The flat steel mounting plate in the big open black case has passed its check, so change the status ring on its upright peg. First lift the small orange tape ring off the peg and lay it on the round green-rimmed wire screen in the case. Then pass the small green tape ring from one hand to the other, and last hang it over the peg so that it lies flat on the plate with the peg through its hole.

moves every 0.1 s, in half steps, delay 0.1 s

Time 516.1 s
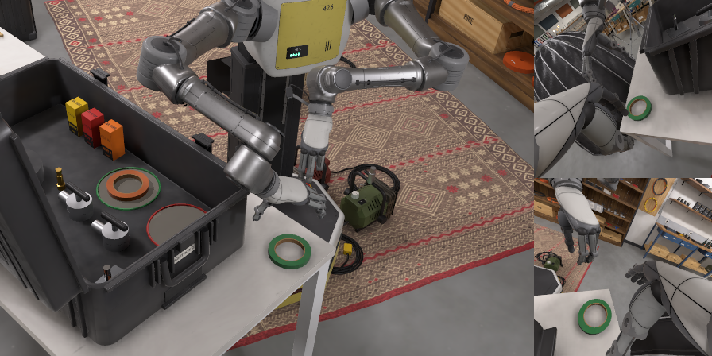C541 R532782540501597522599496516104t507477626i525625627m506626628r489626623e455716587 L546791583500600498513502599040t514477634i526421636m507421635r489457571e634737636

R491462487506536500500 L483572427496512502500
R491462487508536501500 L485570435496510502500
R493462489508536499500e485476515 L488568445496510502500
R493464489506536498500e485474515 L493558461
R491466489506536498500e483478517 L496544478498504502500
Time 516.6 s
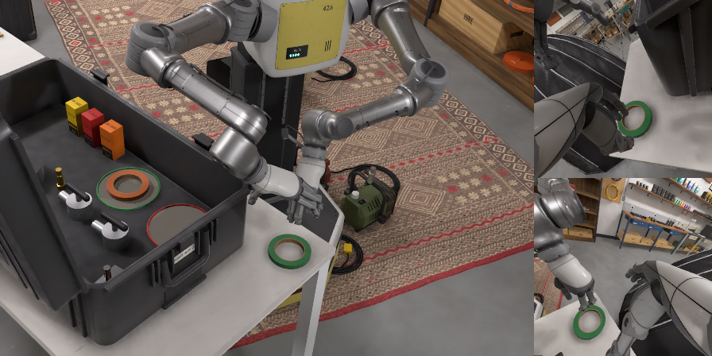C541 R530772535509596528598496481104t507477626i525625627m506626628r489626623e449710591 L542810565500600497523503597040t514477634i526421636m507421635r489457571e624749634

R491474491506534498500 L497526492
R491482489504532498500
R495494492504526498500
R496502498502518498500
R500504500500508498500 L502502502
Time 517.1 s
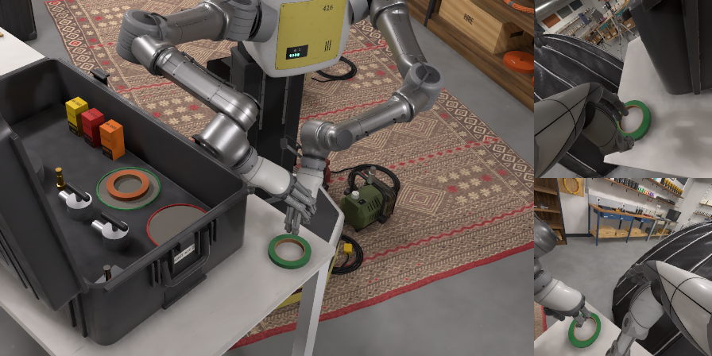C541 R528767532519594529588497453104t507477626i525625627m506626628r489626623e444705596 L541814562499600497524503597040t514477634i526421636m507421635r489457571e622753634

hold
hold
hold
R500500504
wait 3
L502524502502498500500
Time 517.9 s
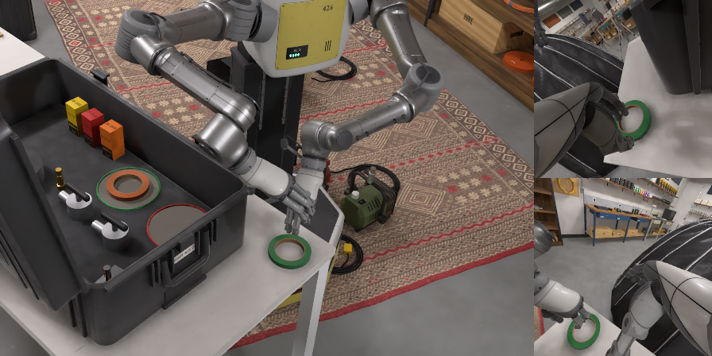C541 R528767532520594528587496452104t507477626i525625627m506626628r489626623e443705596 L541814562499600497524503597040t514477634i526421636m507421635r489457571e622753634

L502548500504498498500
L502552500506500498500
L500544502506500498500t500498500i500503500m500501500
L500534502t501495500i500506500m500505500
L500524504
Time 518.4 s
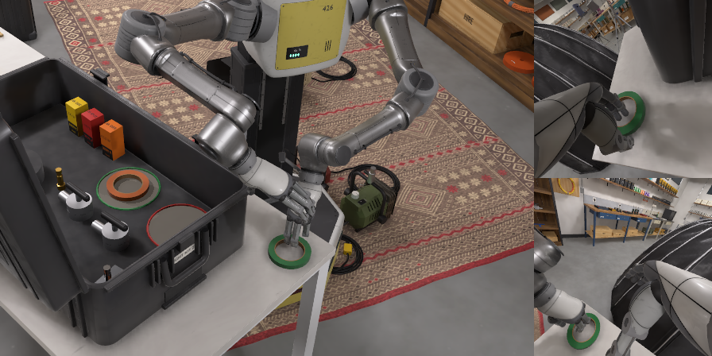C541 R528767532520594528587496452104t507477626i525625627m506626628r489626623e443705596 L541825562501600502523498597038t514476634i526423636m507422635r489457571e618757635

L500512504500500500500t501496500i500506500m500505500
L502504502t501496500i500506500m500505500
Li500506500m500505500
Lt501496500i500507499m500505500
Lt501496500i500507499m500505500
